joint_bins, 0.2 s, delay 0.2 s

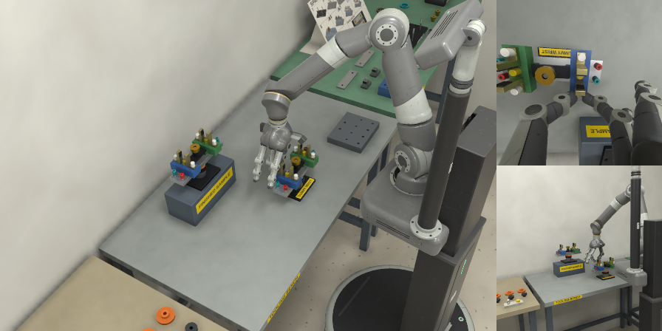R joints 22 21 45 119 -32 54 -79, 486 148 154, -1 4 -100, -14 99 4, 7, tips 0 -16 175, 30 105 172, 0 14 177, -30 95 176. Torso joints 783. Base. Camera -394 1237 1494, 49 -53 -69, -77 -64 -6

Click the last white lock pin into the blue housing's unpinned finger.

126 130 127 128 127 126 130 0 128 128 128 128 128 128 128 128 128 128 128 128 128 128 128 128
